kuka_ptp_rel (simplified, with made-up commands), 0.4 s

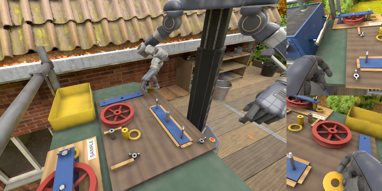R joints 80 48 -125 127 0 -70 100, 396 -139 865, 19 38 -91, 89 -46 0, 25, tips 16 19 107, 16 75 107, 6 44 67, -9 40 60, -21 39 54. L joints 90 56 -79 105 76 -67 13, 453 302 953, -1 -43 -90, -100 2 1, 36, tips 15 -12 112, 15 -82 113, 6 -44 74, -10 -40 66, -21 -39 60. Torso joints 586. Base. Camera 929 291 1266, -62 -58 -52, -66 75 -5

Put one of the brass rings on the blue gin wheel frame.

R: PTP_REL {A1 -27.80, A2 -13.65, A3 24.61, A4 -6.06, A5 -4.22, A6 -19.27, A7 -1.81}
R: GRIP(10.6)
R: SET_middle({middle_x 0.0, middle_y 0.0, middle_z -2.4})
R: SET_ring({ring_x 0.1, ring_y 0.8, ring_z -2.1})
R: SET_little({little_x -0.5, little_y 1.2, little_z -2.3})
L: PTP_REL {A1 0.16, A2 -0.11, A3 -0.10, A4 0.14, A5 -0.08, A6 0.02, A7 -0.03}
L: GRIP(35.8)
